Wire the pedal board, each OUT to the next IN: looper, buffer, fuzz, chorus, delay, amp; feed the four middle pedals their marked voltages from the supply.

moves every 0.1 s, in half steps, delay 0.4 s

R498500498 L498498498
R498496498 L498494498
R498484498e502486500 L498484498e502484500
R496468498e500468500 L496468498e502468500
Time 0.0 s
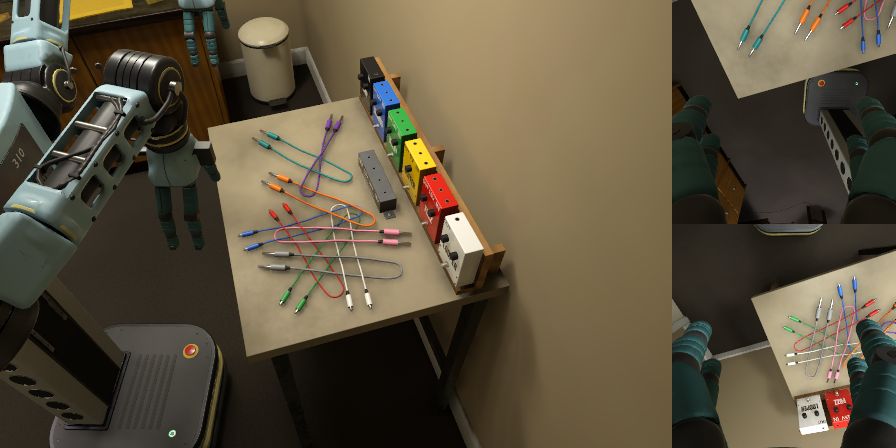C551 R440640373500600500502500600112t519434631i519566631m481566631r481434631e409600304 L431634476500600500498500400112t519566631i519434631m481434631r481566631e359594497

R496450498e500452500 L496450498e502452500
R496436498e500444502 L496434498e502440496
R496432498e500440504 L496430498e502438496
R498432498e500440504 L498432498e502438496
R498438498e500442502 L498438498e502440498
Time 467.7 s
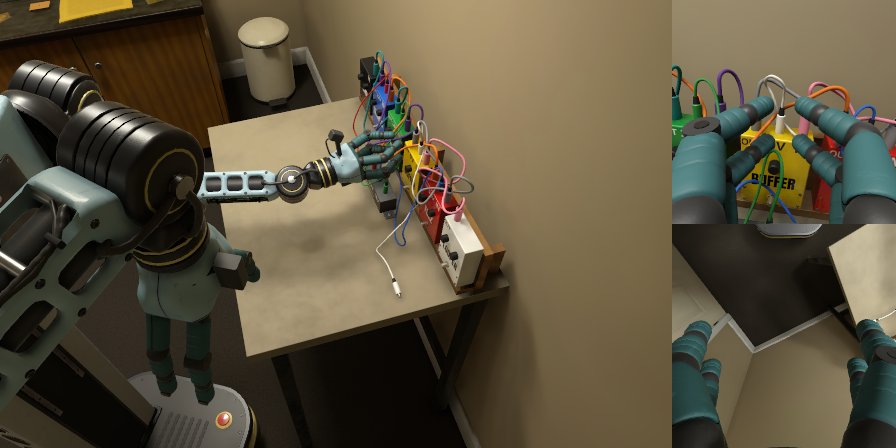C551 R464611308500600500522500597112t519434631i519566631m481566631r481434631e420570247 L521678442593490535535491407015t518516631i519484631m481484631r481515631e394669418

Le554416591
Le562414577
Le565414564
Le567418550
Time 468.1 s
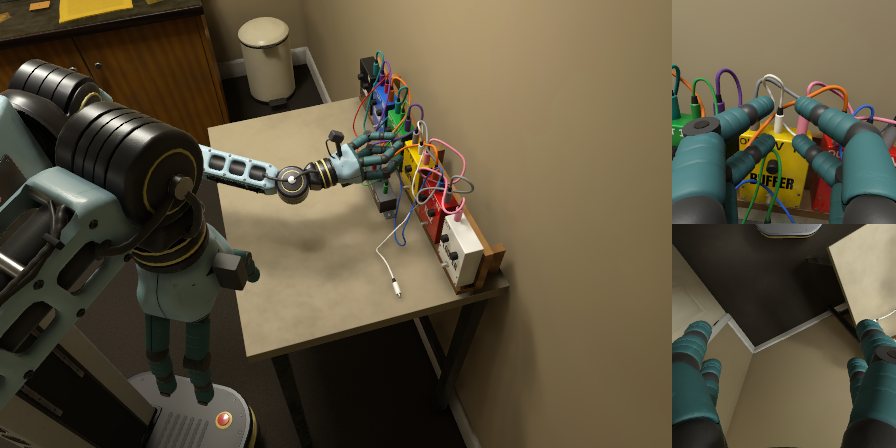C551 R464611308500600500522500597112t519434631i519566631m481566631r481434631e420570247 L521678441593491535534490407015t518516631i519484631m481485631r481515631e398659436

L496498502e566424538
Le561432527
Le557440516
Le551448510
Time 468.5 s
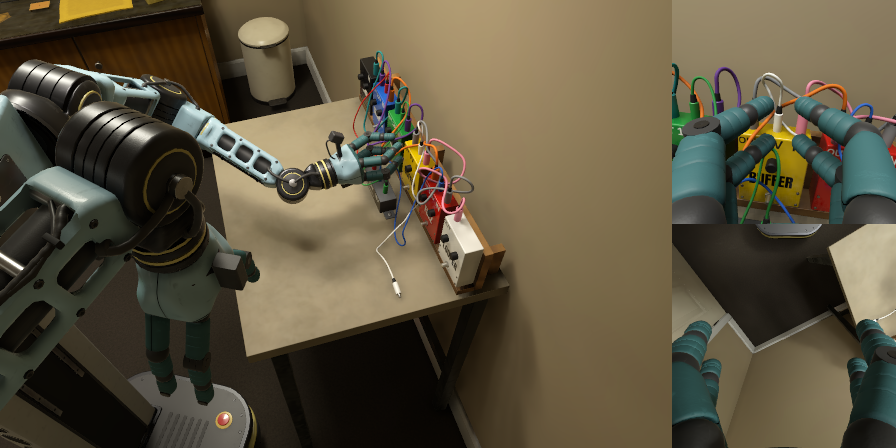C551 R464611308500600500522500597112t519434631i519566631m481566631r481434631e420570247 L521678441593491535534490407015t518516631i519484631m481485631r481515631e408645447

L494498501498498500500t500502500i500498500m500497500r500503500e546456505
L475498485490488499500e530476499
L452498464480478496500m500498500e517498494
L438500443471470493500
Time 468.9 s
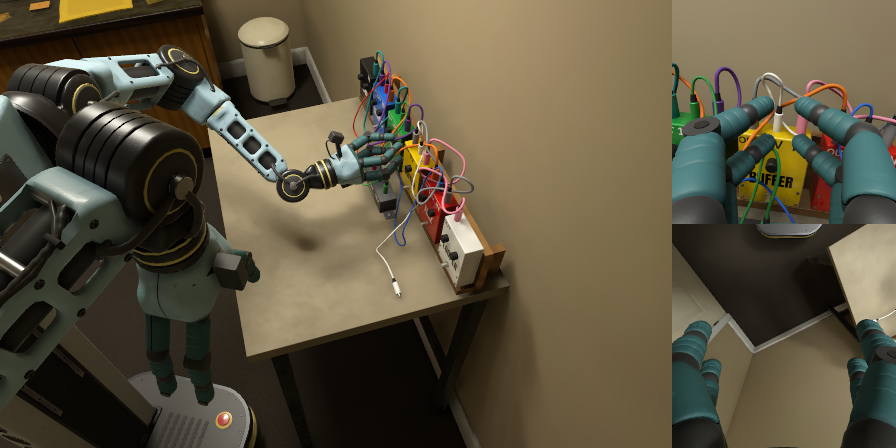C551 R464611308500600500522500597112t519434631i519566631m481566631r481434631e420570247 L521678441593491535534490407015t518516631i519484631m481485631r481515631e417635450

L435502430467468492500
L442504421464466494500
L451506418462466498500
L461510415462466500500
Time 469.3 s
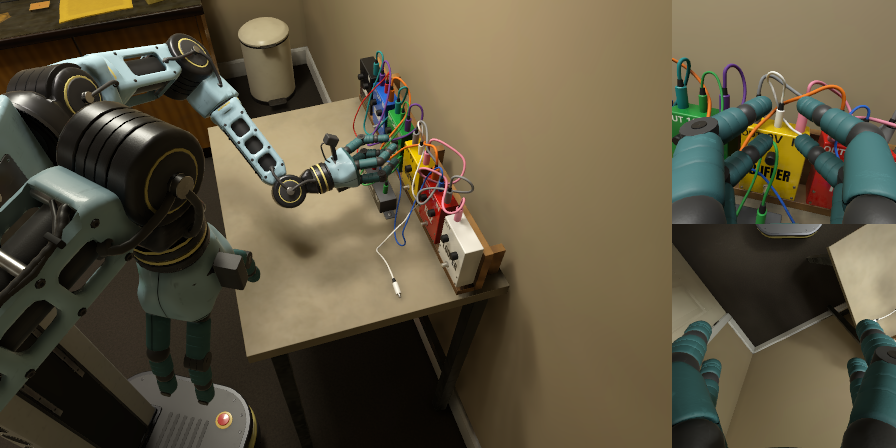C551 R464611308500600500522500597112t519434631i519566631m481566631r481434631e420570247 L515678438589492544542482411019t518518631i519482631m481482631r481518631e421633450

L471512416459468503500
L481514417459470507500
L491514420459472509500
L496516425458474513500
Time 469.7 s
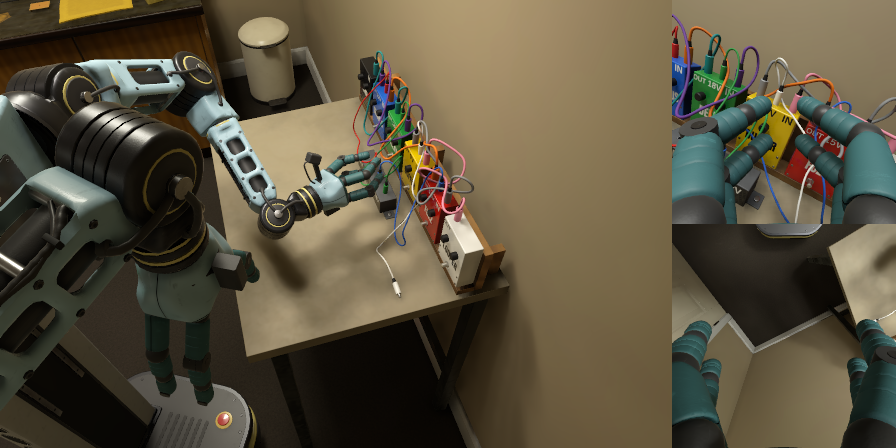C551 R464611308500600500522500597112t519434631i519566631m481566631r481434631e420570247 L507679426580501561557464426019t518518631i519482631m481482631r481518631e422641445

L502516432458476515500
L507518438458478517500
L510518443458480519500
L512518447457482521500
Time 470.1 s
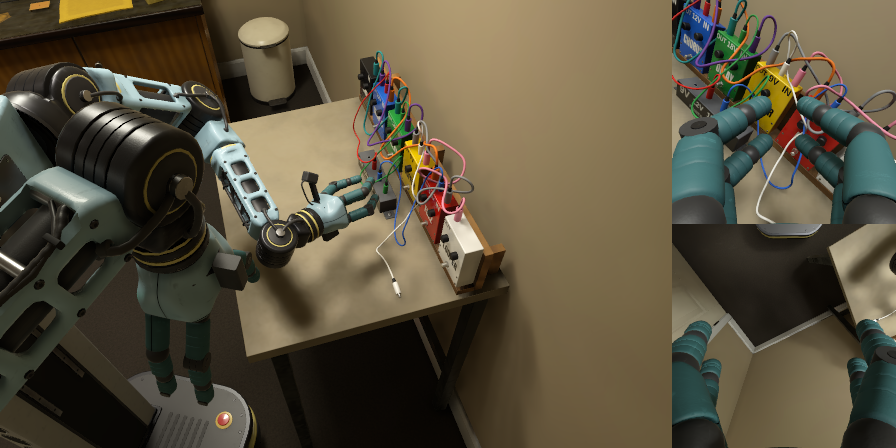C551 R464611308500600500522500597112t519434631i519566631m481566631r481434631e420570247 L505682413568519570569453446019t518518631i519482631m481482631r481518631e426650435

L514518451457484521500
L515520455457484523500
L517522458457484523500
L518522462457486523500
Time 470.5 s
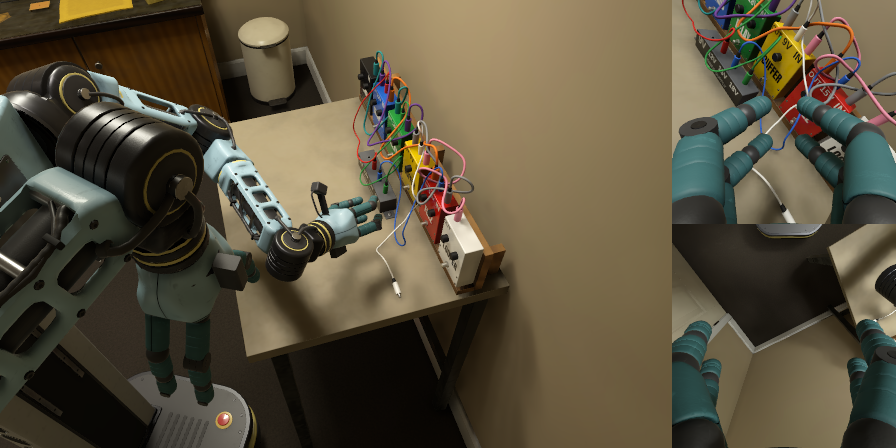C551 R464611308500600500522500597112t519434631i519566631m481566631r481434631e420570247 L507686404557542571580450466019t518518631i519482631m481482631r481518631e430655426

L520522466455486523500
L521524470455488523500
L521526472455488525500
L521526474457488525500
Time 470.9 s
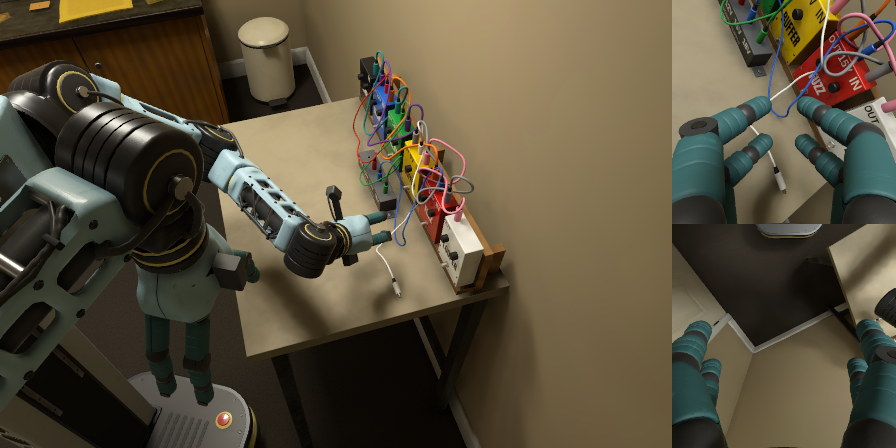C551 R464611308500600500522500597112t519434631i519566631m481566631r481434631e420570247 L509690397544564563588455485019t518518631i519482631m481482631r481518631e433657419

L521526478457488525500
L520530480457488523500
L522530484457488523500
L521532488457488523500
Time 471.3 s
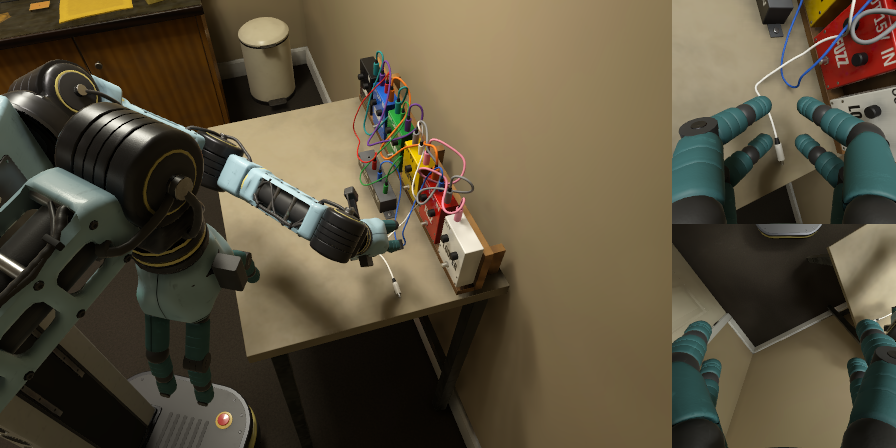C551 R464611308500600500522500597112t519434631i519566631m481566631r481434631e420570247 L513695393530583548594466501019t518518631i519482631m481482631r481518631e436657413

L521534490457488523500
L521536496457486523500
L518536500457486523500
L514526502468490517500
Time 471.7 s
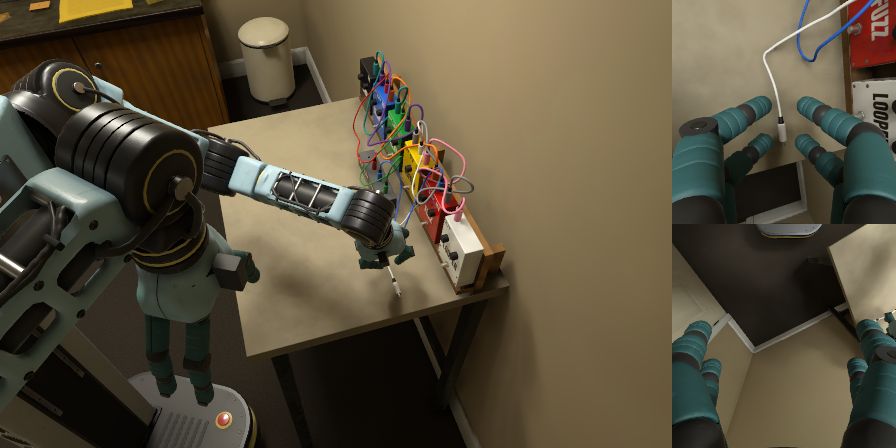C551 R464611308500600500522500597112t519434631i519566631m481566631r481434631e420570247 L516700390515595529597481514019t518518631i519482631m481482631r481518631e440656409

hold
hold
hold
hold
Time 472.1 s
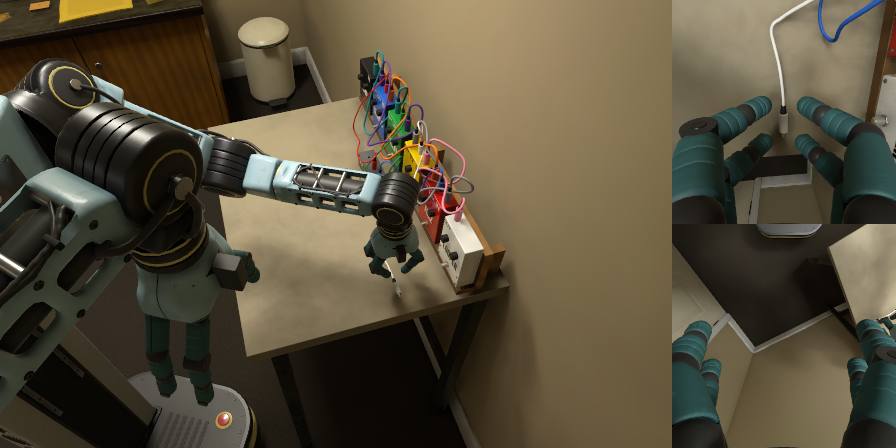C551 R464611308500600500522500597112t519434631i519566631m481566631r481434631e420570247 L519706389501600508597498524019t518518631i519482631m481482631r481518631e445652405

hold
L496518500500500500500
L494538501
L494552501
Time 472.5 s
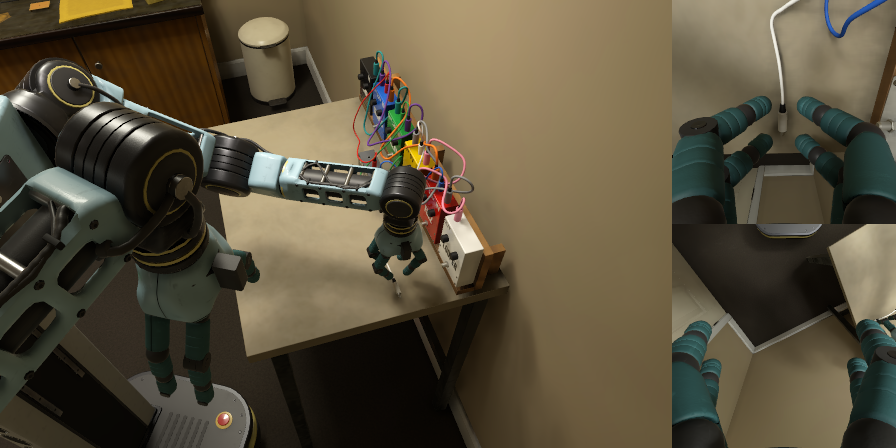C551 R464611308500600500522500597112t519434631i519566631m481566631r481434631e420570247 L520707389499600504597500525019t518518631i519482631m481482631r481518631e446652405

L494554501
L496544500500500500500
L496532500
L496518500
hold
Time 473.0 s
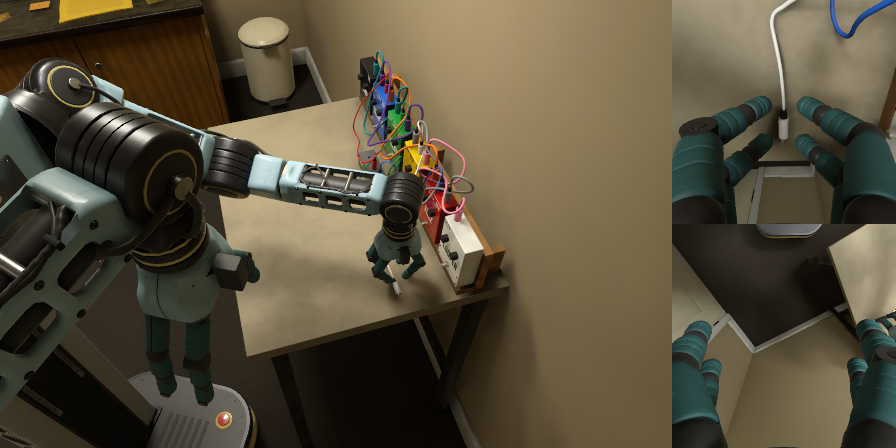C551 R464611308500600500522500597112t519434631i519566631m481566631r481434631e420570247 L519713389499600504597500525019t518518631i519482631m481482631r481518631e445652404

hold
L498500500t500494500i500505500m500505500r500495500
hold
Lt500494500i500505500m500505500
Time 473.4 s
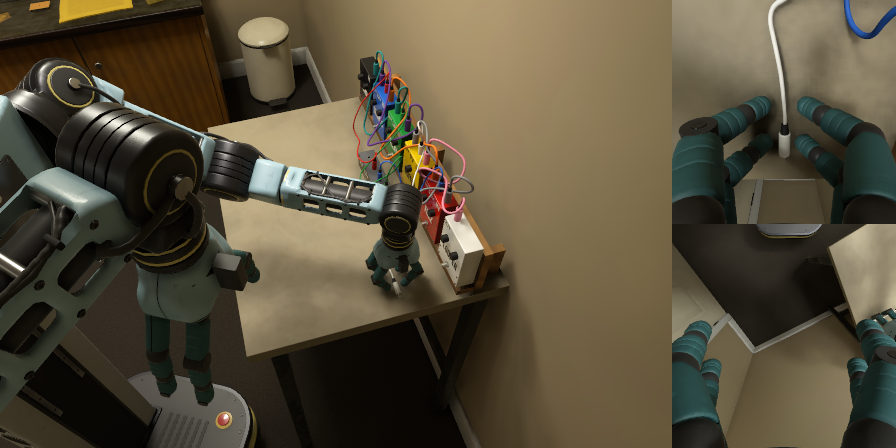C551 R464611308500600500522500597112t519434631i519566631m481566631r481434631e420570247 L519718389499600504597500525019t518518631i519482631m481482631r481518631e445652403

Lt500494500i500505500m500505500r500495500
Lt500494500i500505500m500505500r500495500
Lt500494499i500505500m500505500r500495500
Lt500494500i500505500m500501500r500500499
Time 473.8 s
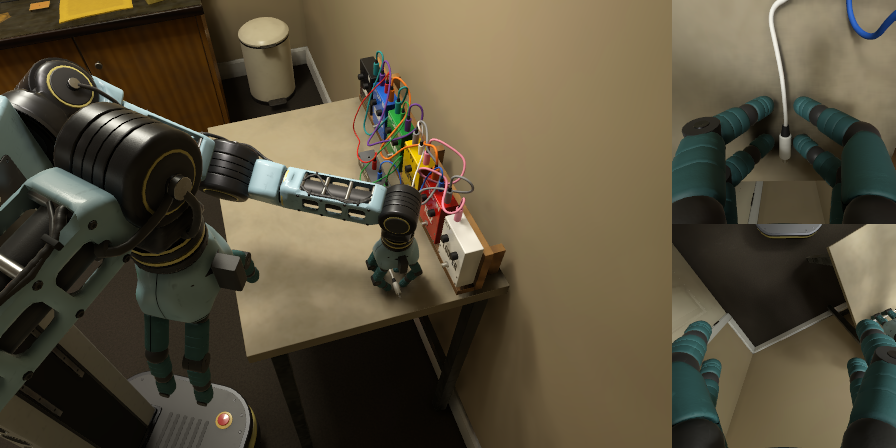C551 R464611308500600500522500597112t519434631i519566631m481566631r481434631e420570247 L519718389499600504597500525011t518513632i519486631m481485631r481514631e445652403

Lt500494500i500505500
Lt500493499i500506499m500500499r500500499
Lt500495498i500505498m500504499r500497499
Lt500492496i500511496m500509497r500491498
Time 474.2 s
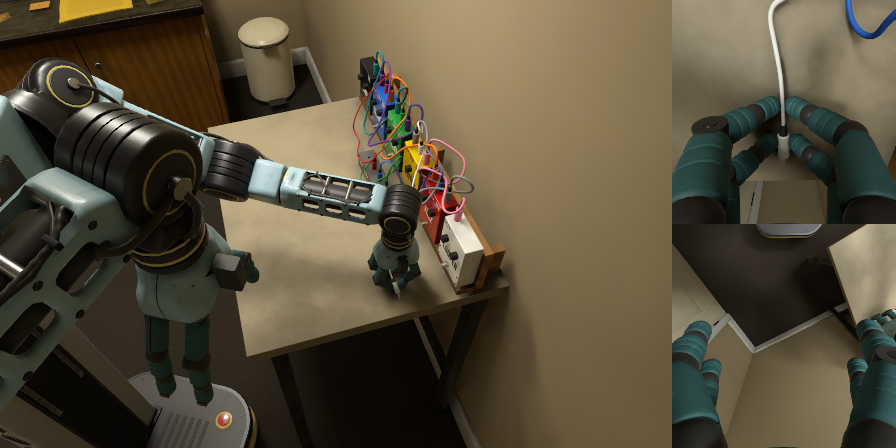C551 R464611308500600500522500597112t519434631i519566631m481566631r481434631e420570247 L519718389499600504597500525001t518507632i519490631m481488632r481512632e445652403

Lt500489494i500515493m500514495r500487495
Lt500488494i500517492m500515494r500486494
hold
hold
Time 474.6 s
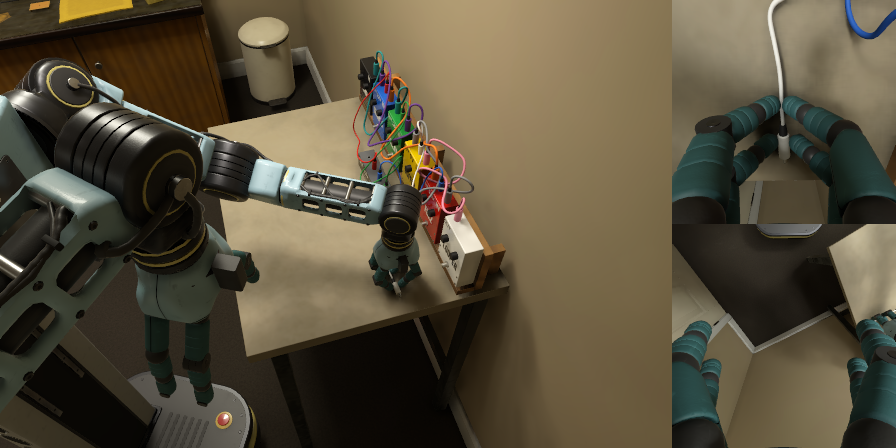C551 R464611308500600500522500597112t519434631i519566631m481566631r481434631e420570247 L519718389499600504597500525000t518506633i519490632m481488631r481512631e445652403

hold
hold
hold
hold
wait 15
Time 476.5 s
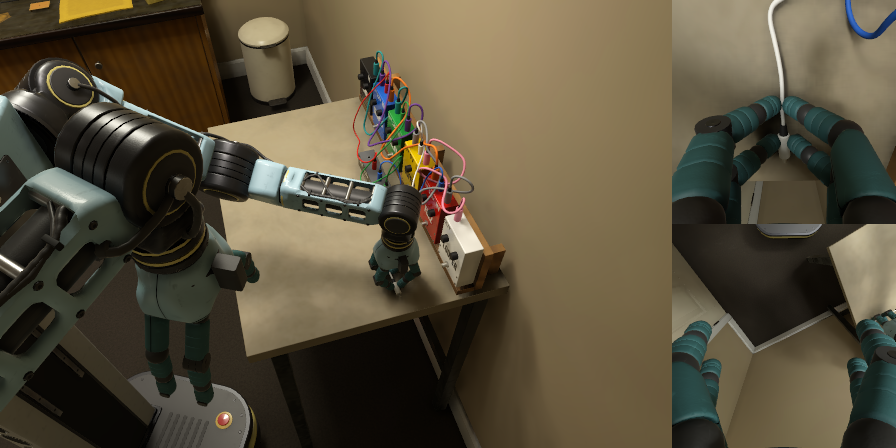C551 R464611308500600500522500597112t519434631i519566631m481566631r481434631e420570247 L519718389499600504597500525000t518506633i519490632m481490631r481511631e445652403

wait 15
L494482503506504501500i500515493m500513494r500488495
L491464511512512501500t500490495i500514494m500511496r500489496
L485446526520520504500i500512494m500510496r500491496
L477442542528526505500t500491496i500512495m500509497r500491497
L470446553536530506500i500511496m500508497r500492497
L467456559540530504500t500492496i500511496
L465466560542530503500i500510496r500493497e480508534
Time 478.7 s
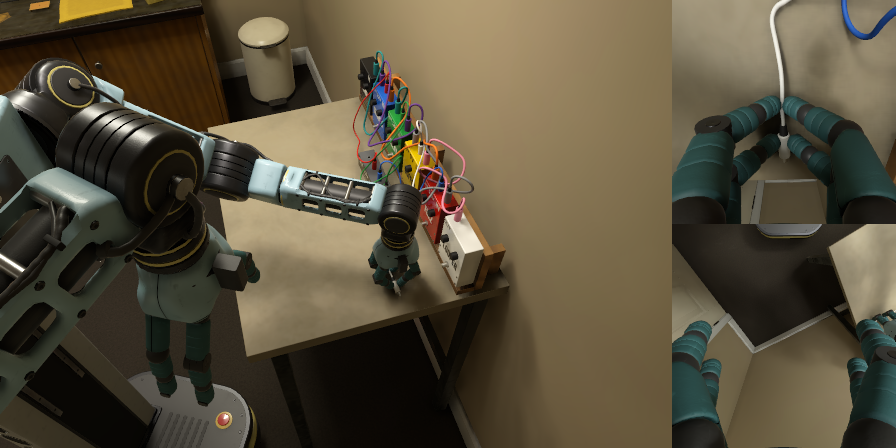C551 R465611308500600500522500597112t519434631i519566631m481566631r481434631e420570247 L519715390499600508598500521000t518506633i519490632m481489631r481511631e445653405

L467474559544528501500m500508497e481502540
L470480555544528499500m500507497e485494545
L472484553546526499500
L474490549545526497500t500492497r500493498
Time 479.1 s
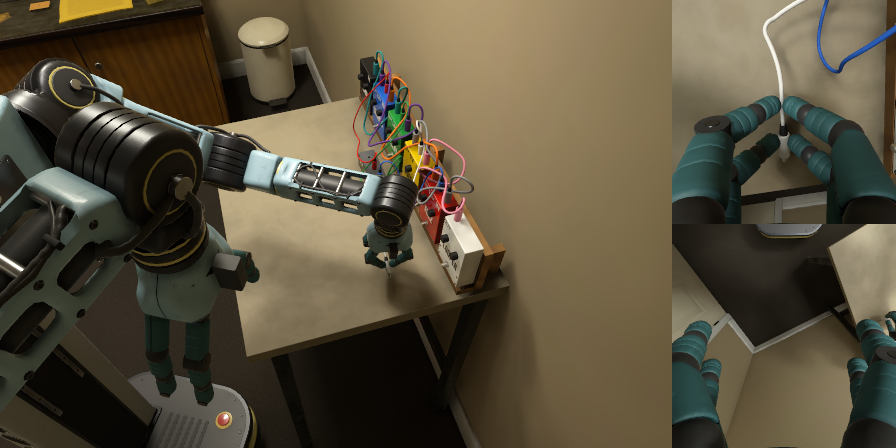C551 R464611308500600500522500597112t519434631i519566631m481566631r481434631e420570247 L515707399499597526600499506000t518506632i519490632m481489631r481511631e442653411

L477492546545526495500
L479494542543528493500
L480496538541530491500
L482498536540530488500r500493497
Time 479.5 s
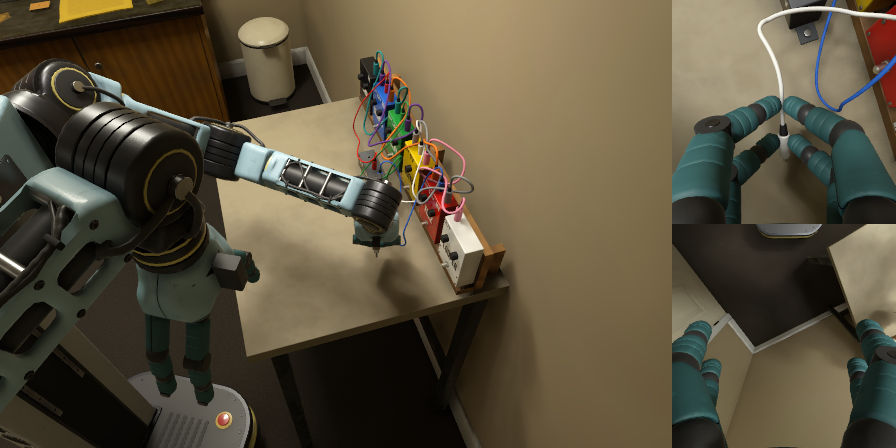C551 R464611308500600500522500597112t519434631i519566631m481566631r481434631e420570247 L510704409505587548600499490000t518507632i519490632m481489631r481511631e439652418

L484500534540532488500
L486500533538532486500
L486502531536534486500i500509497
L489504529534536484500
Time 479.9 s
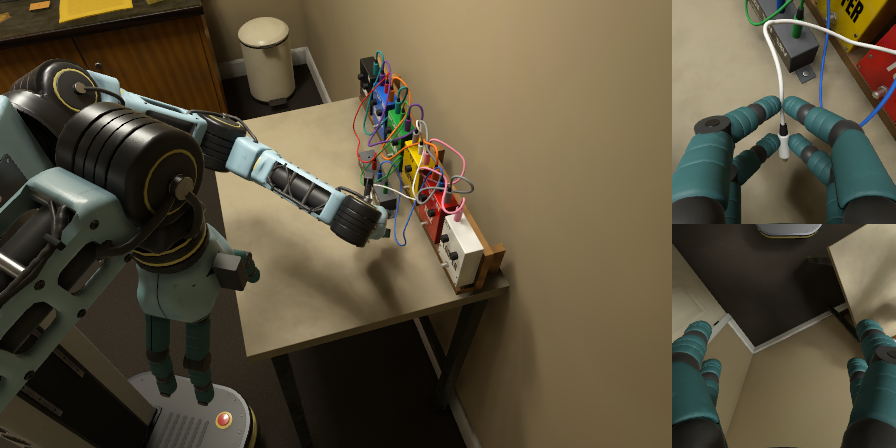C551 R464611308500600500522500597112t519434631i519566631m481566631r481434631e420570247 L508703416518573566597499475000t518506632i519490632m481489631r481511632e435652424

L489506527534536484500
L491506525532538481500
L493508525531538479500
L495508526527540479500
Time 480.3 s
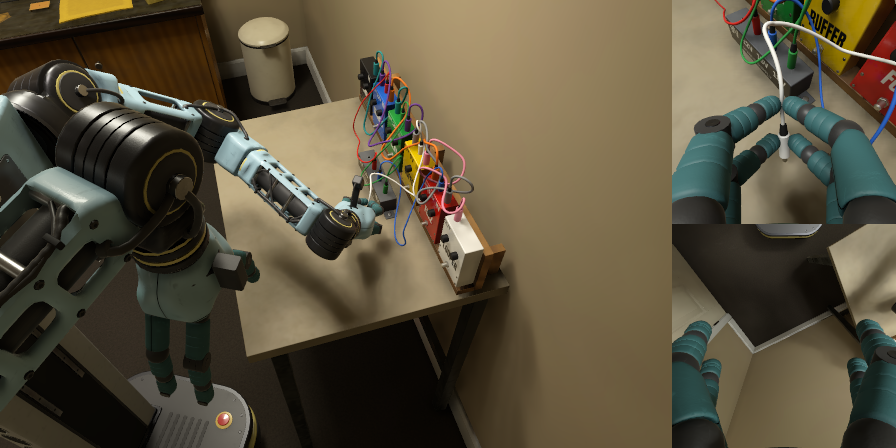C551 R464611308500600500522500597112t519434631i519566631m481566631r481434631e420570247 L506703421535557574591500458000t518506633i519490632m481489631r481511631e431651430

L497510526525540479500
L499510524525540479500
L502512522523540476500
L506512521521540474500
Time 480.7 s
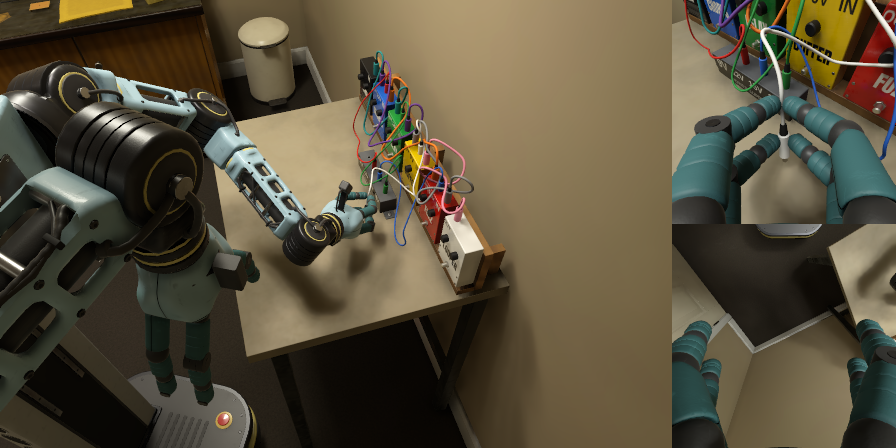C551 R464611308500600500522500597112t519434631i519566631m481566631r481434631e420570247 L506704426555539574580500440000t518506633i519490632m481489631r481511631e427649436

L508514517519540476500
L505510511514530481500
hold
hold
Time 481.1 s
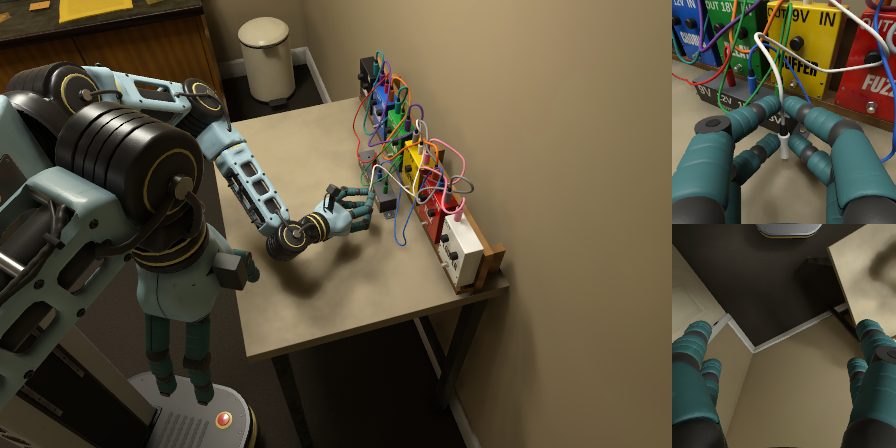C551 R464611308500600500522500597112t519434631i519566631m481566631r481434631e420570247 L507706430574522563565500424000t518506633i519490632m481489631r481511631e424647439

hold
hold
hold
hold
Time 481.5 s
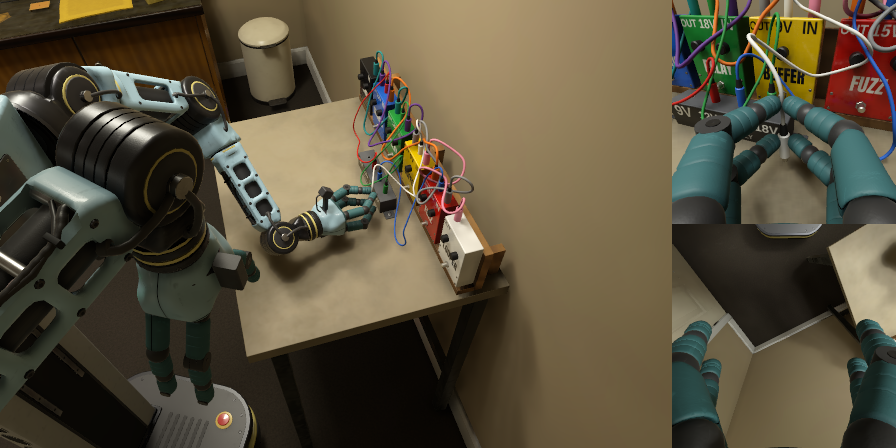C551 R464611308500600500522500597112t519434631i519566631m481566631r481434631e420570247 L508707431584510552553500415000t518506633i519490632m481489631r481511631e422647440

hold
hold
hold
hold
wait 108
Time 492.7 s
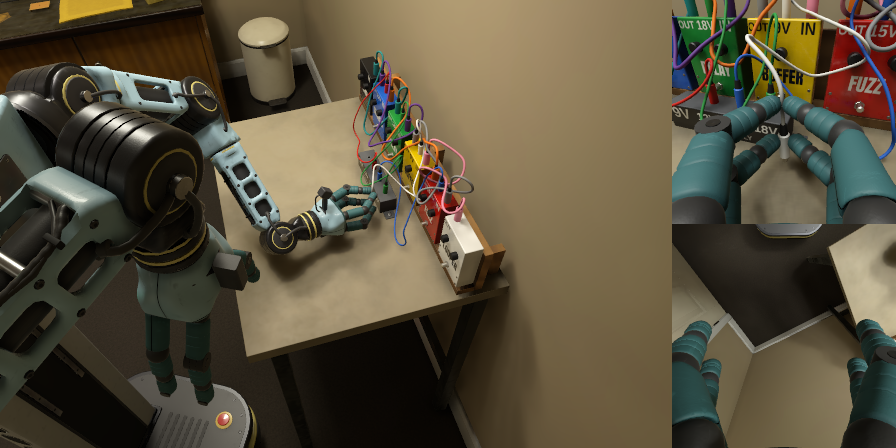C551 R464611308500600500522500597112t519434631i519566631m481566631r481434631e420570247 L508707431585510552552500415000t518506633i519490632m481489631r481511631e422647440

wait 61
L509500507m500506498r500494498
L521502512t501493497i500507497m500505498r500495498
L525502515t501494497m500504498r500496498
L523500513i500506498m500504499
L517498510m500503499r500496499
L513498508t500495498
L509496507i500505498r500497499
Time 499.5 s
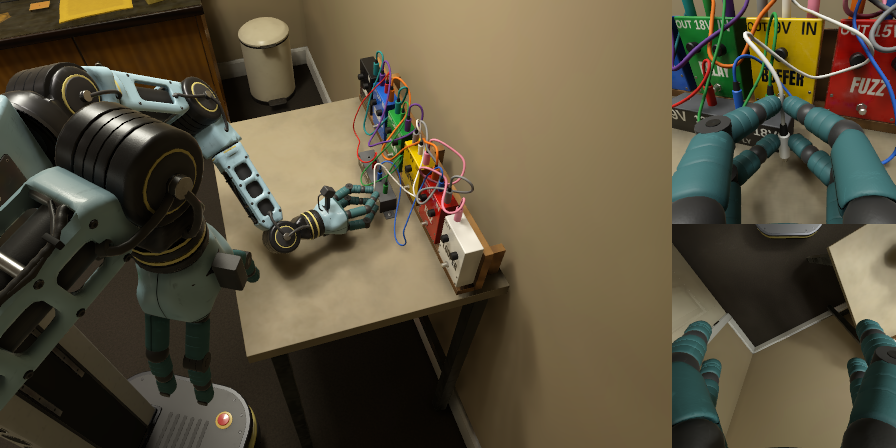C551 R464611308500600500522500597112t519434631i519566631m481566631r481434631e420570247 L511707433585510552552500415000t518506633i519490632m481489631r481512631e423647439

hold
hold
L506498503
Lr500497499
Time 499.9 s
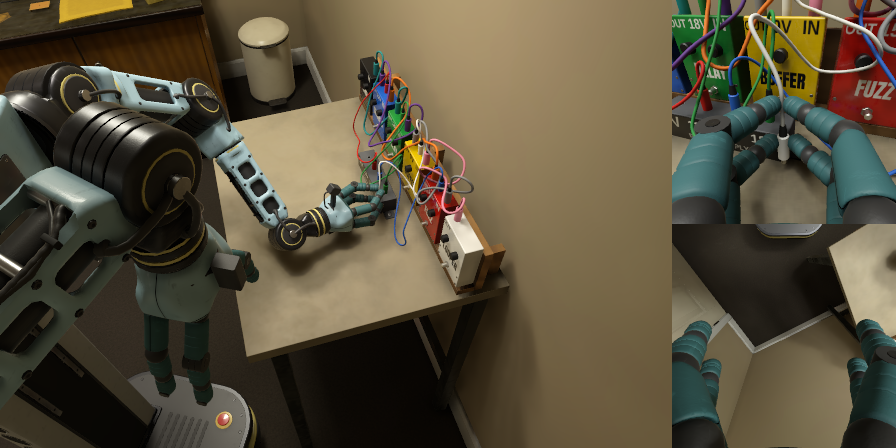C551 R464610308500600500522500597112t519434631i519566631m481566631r481434631e420570247 L513707434585510552552500415000t518507632i519490632m481488631r481511631e424648439

hold
L504498500t500494498i500507498m500505499r500495499
L494496495t500489495i500514494m500512495r500489495
L483494492t501484492i500521489m500520491r500481491
L472480501502506496500t501481490i500526486m500524488r500477488
L460462516505514492500
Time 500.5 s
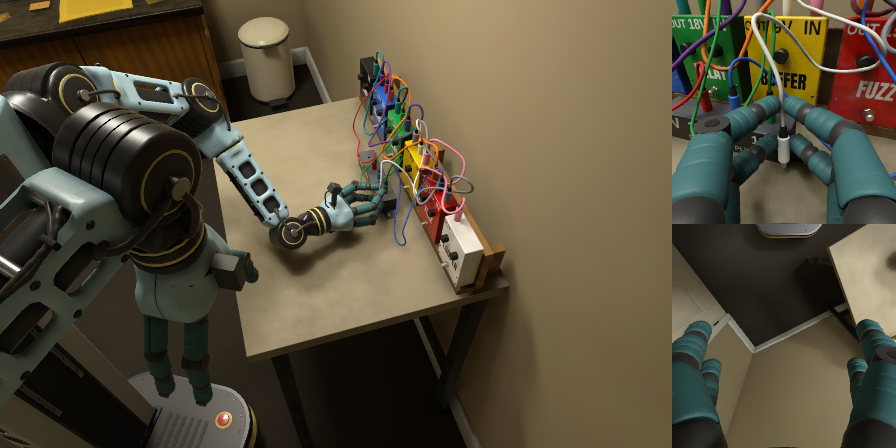C551 R464611308500600500522500597112t519434631i519566631m481566631r481434631e420570247 L513707434585510552553500415000t518507632i519490632m481488631r481512631e424647439

L449448543507522489500
L440442568508528485500
L439448592508532485500
L448458607508534485500
